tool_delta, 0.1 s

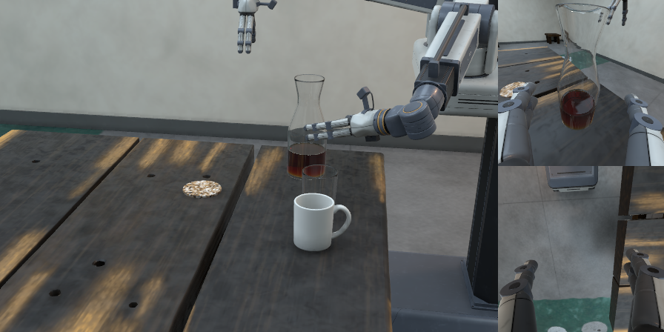R 0 416 2001, 0 100 0, -17 0 -99, 126, tips 0 -75 146, 12 74 147, -12 74 147. L 200 519 1545, -66 28 69, 72 -1 69, 126, tips 0 75 145, 12 -74 147, -12 -74 147. Camera 1466, 0 38 93, 100 0 0

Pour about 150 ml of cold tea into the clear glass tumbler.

R500500500 L480499536500508500500
